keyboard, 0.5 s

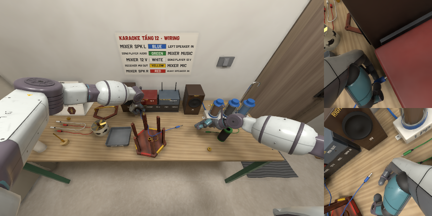R 230 631 443, -91 41 -10, 24 71 66, 15, tips 24 34 133, 26 82 135, 8 55 93. L -182 705 644, 44 89 11, 89 -45 0, 0, tips 24 -43 133, 27 -70 135, 9 -56 79. Base. Head 0 45. Camera 743, 0 71 71, 100 0 0

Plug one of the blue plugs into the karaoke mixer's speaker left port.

L> d1 w21
